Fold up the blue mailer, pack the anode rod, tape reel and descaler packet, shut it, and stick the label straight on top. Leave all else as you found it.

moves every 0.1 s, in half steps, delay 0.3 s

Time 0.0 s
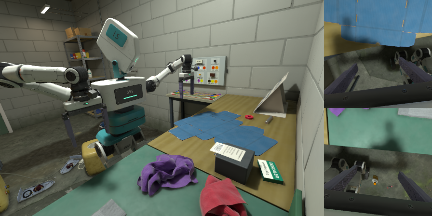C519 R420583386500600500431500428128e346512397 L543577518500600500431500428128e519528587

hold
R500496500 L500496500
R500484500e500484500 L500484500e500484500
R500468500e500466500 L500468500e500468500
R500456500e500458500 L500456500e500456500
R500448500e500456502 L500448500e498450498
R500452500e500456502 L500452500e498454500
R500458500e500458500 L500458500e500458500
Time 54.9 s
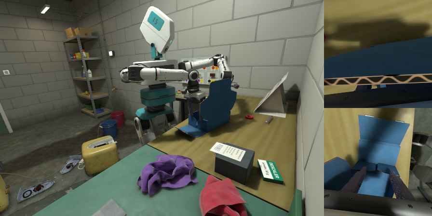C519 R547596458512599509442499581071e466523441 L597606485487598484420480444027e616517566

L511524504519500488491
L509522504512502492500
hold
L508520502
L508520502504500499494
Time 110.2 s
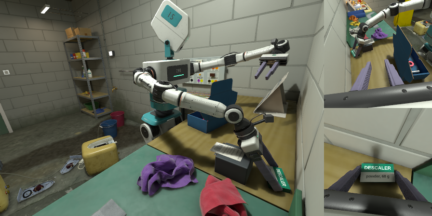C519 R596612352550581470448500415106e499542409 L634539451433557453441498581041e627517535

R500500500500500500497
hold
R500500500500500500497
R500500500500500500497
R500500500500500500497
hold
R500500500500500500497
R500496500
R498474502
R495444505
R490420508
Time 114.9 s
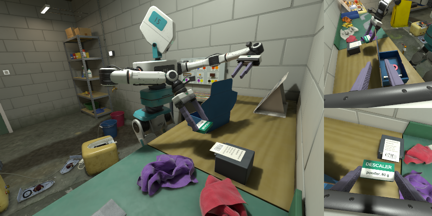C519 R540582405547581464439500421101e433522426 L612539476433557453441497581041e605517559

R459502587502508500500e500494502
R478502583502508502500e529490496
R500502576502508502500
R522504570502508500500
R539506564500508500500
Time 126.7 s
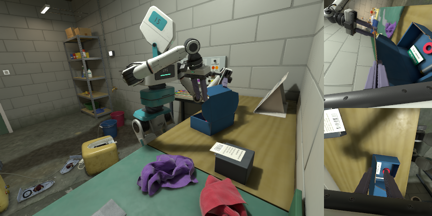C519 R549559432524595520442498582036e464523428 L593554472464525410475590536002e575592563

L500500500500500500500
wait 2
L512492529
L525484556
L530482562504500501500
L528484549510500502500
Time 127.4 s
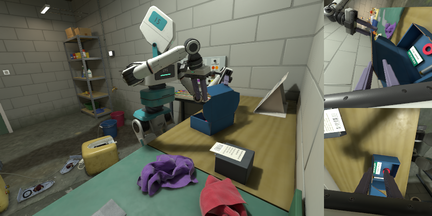C519 R549559432524595520442498582036e464523428 L593554472463526411474589536030e576591563

L527490526520496502500e546466522
L529496506530492504500e558452525
L531498498534490505500e561440521
L531498497534490503500e557434518
L529498496534490503500e552428513
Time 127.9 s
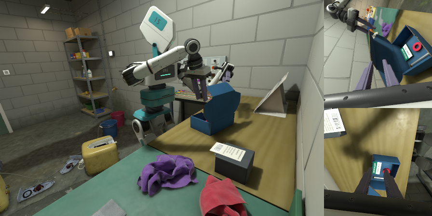C519 R549559432524595520442498582036e464523428 L601550484465535413472585545030e585587570

L529498496534490505500e546428506
L531498497534490505500e540426494
L531500497534490503500e535424491
L529500496532490503500e528426485
L525502497532490503505e521430480
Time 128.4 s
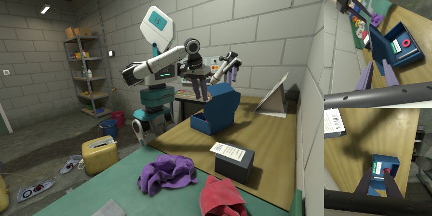C519 R549559432524595520442498582036e464523428 L610550483470561426463564567030e600568574

L521506496534490503500e514432474
L517508496534490503500e509434469
L511512494534490503500e503440468
L509518496534490503500e497448465
L505522495534490503500e492452459
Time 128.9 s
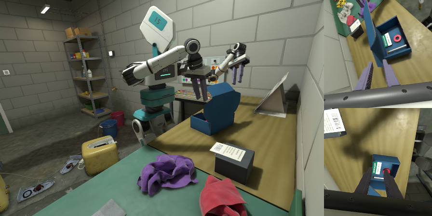C519 R549559432524595520442498582036e464523428 L617551482473581448454537581035e607547568

L501524496534490503500e488456459
Re500502500 L497526495532490503500e486458458
L495526495530490502500e483464455
L497516497520494502500e485478472
hold
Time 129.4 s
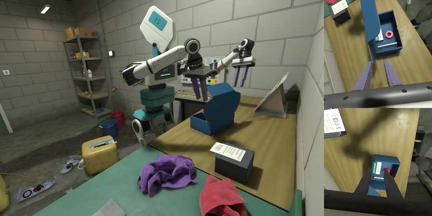C519 R549559432524595520442498582036e464523428 L618556481474593474446508584035e606532557

hold
hold
R510514480495500497500 L504514474493500494500e502498502
R518528465489500494500 L504528454490500492500e498504498
R517536477493500494500 L500534463493500494500
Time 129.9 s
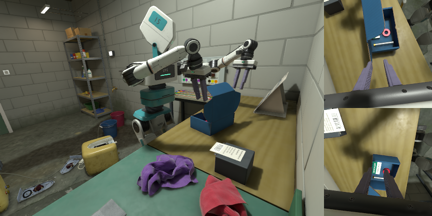C519 R549559432524595520442498582036e464523428 L618559481473595484442497582035e603527551

R513538495 L494536482
R511536504 L491536492
R511534506 L491534492
R507520504 L495522495
hold
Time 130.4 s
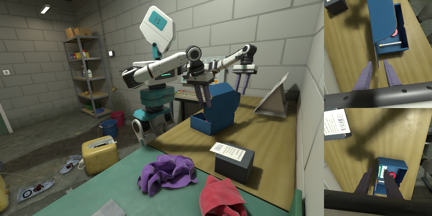C519 R552566427527595515442503582036e464526428 L618566474477595480443503582035e603529551

hold
R498500500500500500464 L500498500498500500465
hold
hold
hold
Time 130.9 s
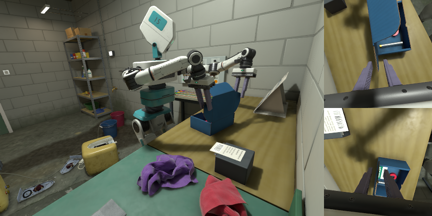C519 R554571428527595515442504582036e464529428 L617571473477595479442504582035e603532551

hold
hold
hold
R500500500
hold
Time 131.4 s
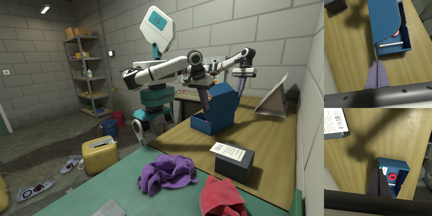C519 R554571428527595515442504582002e464529428 L617571473477595479442504582002e604533552

L500500500500500500500
hold
R500500502500504500500 L498502502500498500500
R496502507498516498500 L495504505498486500500
R493504513497528497500 L489506512496472499500
R492506517497534495500 L487506514496464499500
R492506519499536496500 L487506514496464501500
R494506517501536496500 L485506513496464501500
R494506517501536496500 L485506511496464501500e509512543
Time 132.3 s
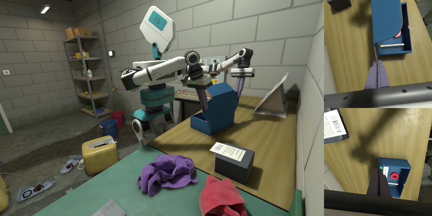C519 R553571429531595510452506588002e461529427 L615571474481595475433506574002e606535557

R496506518499536496500 L485508511496464501500
R496506518499536496500 L484508509496464501500
R498506518501534496500 L484508509495464503500
R498506518501534496500 L484508507495466503500
R500506518501536494500 L484508507495466503500
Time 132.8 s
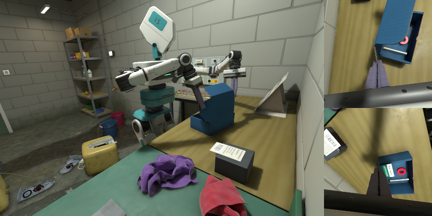C519 R551572434537593496485510598002e455530425 L612572477492593464412510547002e609540569

R502506519501536494500 L483508504495464503500
R503506517501534494500 L483508504495464503500
R503506517501534494500 L483508504495466503500
R504506517501534494500 L483508503495466503500
R504506517501534494500 L483508503495466505500
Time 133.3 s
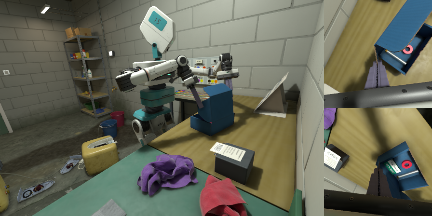C519 R550573439539590482520511597002e455530426 L607573479504590457402511514002e609543576

R507506516503534495500e529494506 L484508501493466505500
R507506516504534493500 L484508501493466505500
R507506516504534493500 L484508499493466505500
R507506516504534493500 L484506497493466505500
R509506516504534493500 L484506497493466505500e496504479
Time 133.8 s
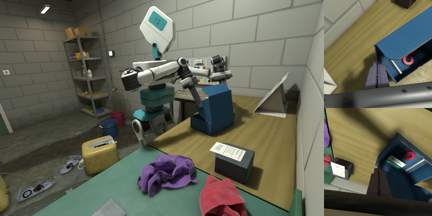C519 R551574443538587469552508585002e462529427 L602574480517587454402508480002e609545578

R509506514504534493500 L486506497493466505500e498502481
R509506514504534493500 L487506495492466507500
R508506512502532490500e534492515 L487508495491468504500
R501512513492518488500e517482508 L489514502486480497500
R493518513485506486500e507492504 L492520510482494490500
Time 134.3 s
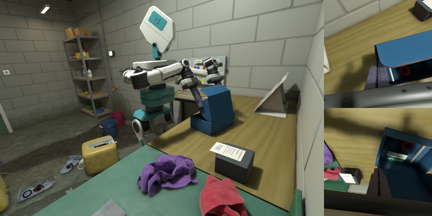C519 R553575447533584457577502563002e473530430 L598575480529584455415502448002e608547573

R491520514481500486500e507494504 L491522514481500486500
R491522514480500488500e516480510 L491522512481500486500
R491522512482500488500e520476512 L493522513480500488500
R493520513482500488500e524486513 L494520511482500488500
R496512507491500494500e518492512 L494514507491500494500
